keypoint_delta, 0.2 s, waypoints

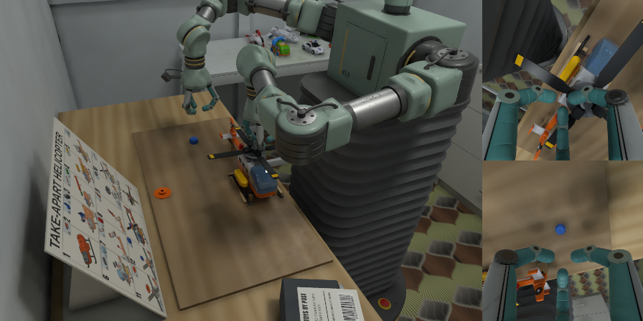R -130 561 1049, 0 100 0, 45 0 89, 28, tips 0 -22 133, 19 11 132, -19 11 132. L 71 562 862, 13 99 1, -12 2 -99, 21, tips 0 18 130, 17 -10 132, -17 -9 133. Base. Camera 686, 1 58 81, 100 -2 0

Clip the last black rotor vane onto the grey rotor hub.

R499501501502500503498500495t500500500i500500500m500500500 L499490500500501497502500506t500502504i500500500m500500500 B500500500
